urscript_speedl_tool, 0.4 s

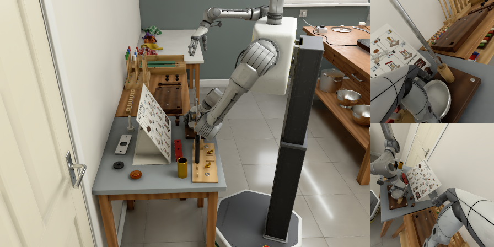R 83 633 1939, 0 100 0, -75 0 -67, 104, tips 9 -10 133, 26 112 135, 6 113 135, -12 44 84. L 60 968 1630, -1 100 1, 95 1 -31, 104, tips 9 9 133, 25 -111 135, 7 -112 135, -11 -43 71. Base. Camera 1007, 0 51 86, 100 0 0

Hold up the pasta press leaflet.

speedl(in_tool([0.000, 0.000, 0.000, 0.00, 0.00, 0.00]), a=5) # right
rq_move(0) # right
set_thumb([0.000, 0.000, 0.000]) # right
set_index([0.000, 0.000, 0.000]) # right
set_middle([0.000, 0.000, 0.000]) # right
set_ring([0.001, 0.000, -0.003]) # right
speedl(in_tool([0.000, -0.002, -0.033, 0.00, 0.00, 0.00]), a=5) # left
rq_move(1) # left
set_thumb([0.000, 0.000, 0.000]) # left
set_index([0.000, 0.000, 0.000]) # left
set_middle([0.000, 0.000, 0.000]) # left
set_ring([0.000, 0.000, 0.000]) # left
set_base([0.000, 0.000, 0.000])
